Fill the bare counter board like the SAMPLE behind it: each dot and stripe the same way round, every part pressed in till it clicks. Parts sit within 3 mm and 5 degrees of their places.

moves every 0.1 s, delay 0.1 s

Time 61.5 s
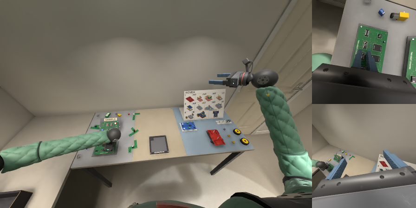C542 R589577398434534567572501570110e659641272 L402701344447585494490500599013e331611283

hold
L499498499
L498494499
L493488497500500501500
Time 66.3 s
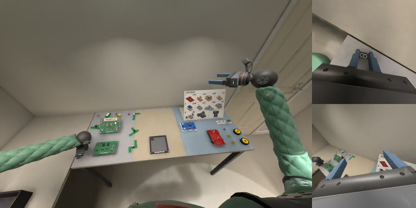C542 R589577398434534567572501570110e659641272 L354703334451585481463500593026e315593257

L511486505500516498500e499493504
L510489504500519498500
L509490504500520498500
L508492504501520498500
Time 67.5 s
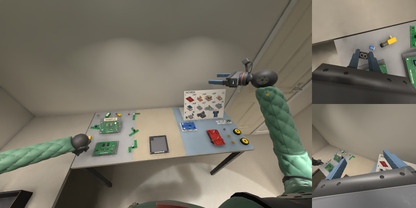C541 R589577398434534567572501570110e659641272 L365693341459589519543500590026e310584250

L509493504500520499500
L510494504500519499500
L511494504499519499500
L510493504499519499500
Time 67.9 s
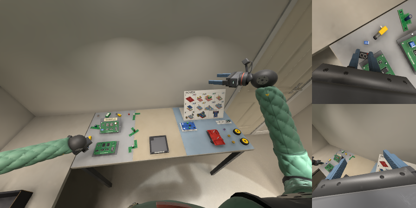C541 R589577398434534567572501570110e659641272 L369691343467590529566500575026e309581248

L510493504500520499500
L511494504500520499500
L511495504500520499500
L511495504499520499500
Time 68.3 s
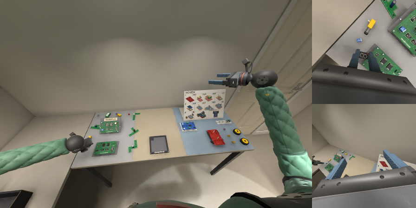C541 R589577398434534567572501570110e659641272 L373689345477590537585500553026e309578245

L511495504500520500500
L512496504500520500500
L512496504500519500500e500496505
L511496504500519500500
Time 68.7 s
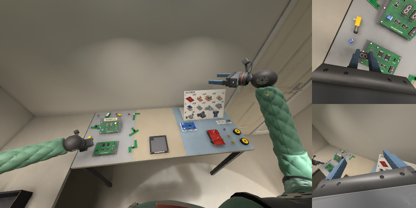C541 R589577398434534567572501570110e659641273 L378688347489591541596500527026e308576245

L512497504500520500500
L512499503500519499500
L512499503501519499500
L512499503501520500500
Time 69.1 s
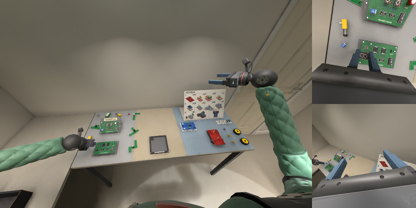C541 R589577398434534567572501570110e659641272 L383687349501590543600500499026e308575245

L513499503501520500500
L513499504501520500500
L512500503501520499500
L512501503501520499500
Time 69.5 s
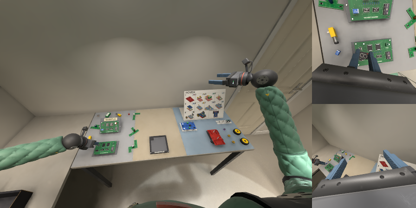C541 R589577398434534567572501570110e659641272 L388688351515590541594500467026e308575246

L511501503501520499500e502498513
L512501503501520500500
L511501503502519499500
L511503502502520499500
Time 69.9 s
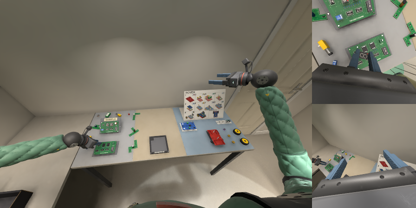C541 R589577398434534567572501570110e659641272 L392689352525589538583500444026e308574249

L511503501501520499500
L512503502501520499500
L511504502501520499500
L510504501501519498500
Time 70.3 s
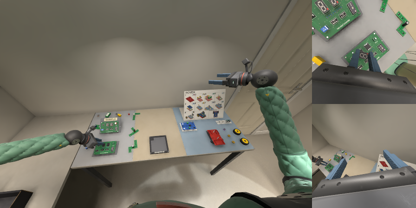C541 R589577398434534567572501570110e659641272 L397691353537588530564500423026e309574254

L510504501501520498500e504500520
L510504501502520499500
L509504502502520499500
L510505501501520498500
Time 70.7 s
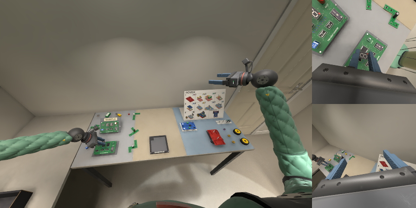C541 R589577398434534567572501570110e659641272 L401693354546587520540500408026e311575260

L508505501500519498500
L508505500500517498500
L507505500501515498500
L505506500501511499500
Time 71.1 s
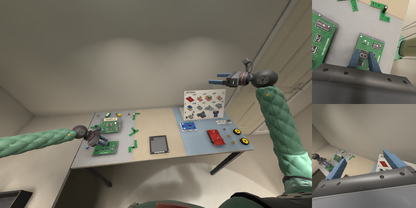C542 R589577398434534567572501570110e659641272 L404696355553585507514500401026e313578265

L505507500500507500500
L503507500500503500500
L501505499
L500502499
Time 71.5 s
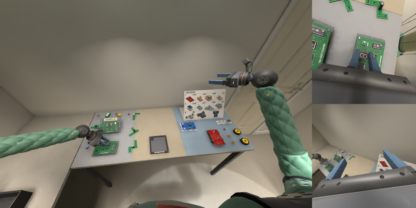C542 R589577398434534567572501570110e659641272 L405699355553585505510500400026e314580268

hold
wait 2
L501500499
L501501498
L501502498
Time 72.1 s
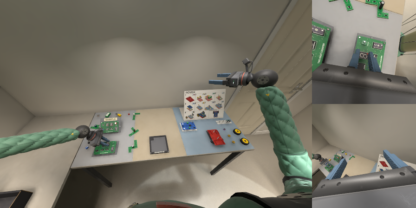C542 R589577398434534567572501570110e659641272 L405700355553585505510500400026e314581268

L500502499
L500503499
L500503499
hold
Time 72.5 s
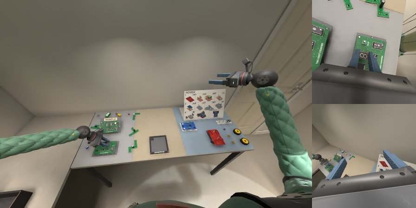C542 R589577398434534567572501570110e659641272 L405701355553585505510500400026e315581269

L500501499
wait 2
L501504499
L502508499
L502510499
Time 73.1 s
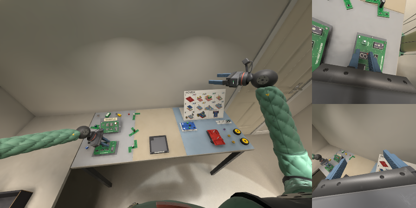C541 R589577398434534567572501570110e659641273 L405701356553585505510500400026e315582269

L502512499
L503513499
hold
hold
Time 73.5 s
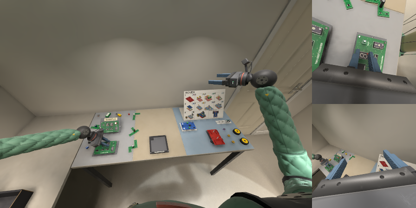C541 R589577399434534567572501570110e659641274 L405702357553584505510500400026e315582271

hold
L502508499
L501503499
L501500499
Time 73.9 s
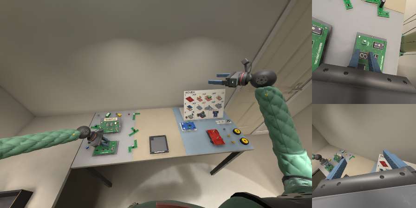C541 R589577399434534567572501570110e659641273 L405702356554584505510500400026e315582270

L500497499e501497505
L500496499
hold
hold
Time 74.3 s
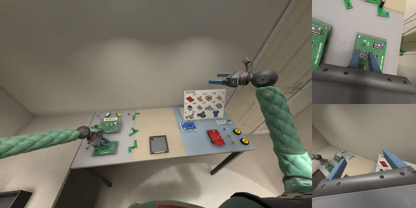C542 R589577398434534567572501570110e660641272 L405701355553584505510500400026e315581269

hold
L500496499500500501510
L500496499500500501507
hold
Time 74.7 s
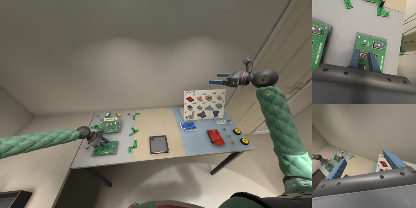C542 R589577398434534567572501570110e659641272 L405701355553585505510500400033e315581269

L500498499500500500500
hold
L500495499
L500489499
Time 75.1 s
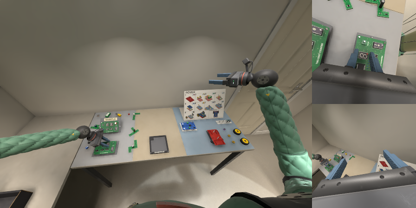C542 R589577398434534567572501570110e659641272 L405699355553585505510500400033e315580269

L500479499
L501470499
L499459499500498499500
L497454503500495498515
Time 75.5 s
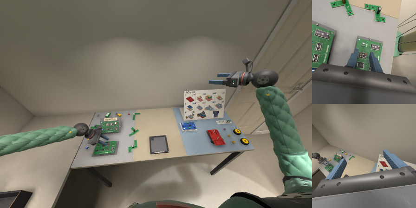C542 R589577398434534567572501570110e659641272 L405686355553584506512500401033e312576264

L486467519501489497500e497489495
L475487536501484495500
L467498546501481494500
L467501547502481494500
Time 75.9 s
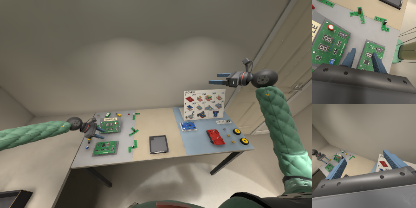C541 R589577398434534567572501570110e659641273 L396680368556581518531500405048e311573263

L468500546503481494500
L468499544503481495500
L467499544504481495500e505506513
L468498545505481495500
